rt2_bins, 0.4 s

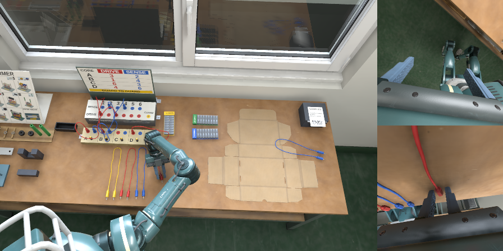R 333 -396 776, -67 7 -74, -11 -99 0, 23. L 225 271 1116, 0 0 -100, 0 -100 0, 110. Base. Camera -117 -360 2196, 42 -16 -89, -34 -94 1

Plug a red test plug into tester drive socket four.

0 128 128 128 129 128 128 255 128 128 128 128 128 128 0 128 128 128
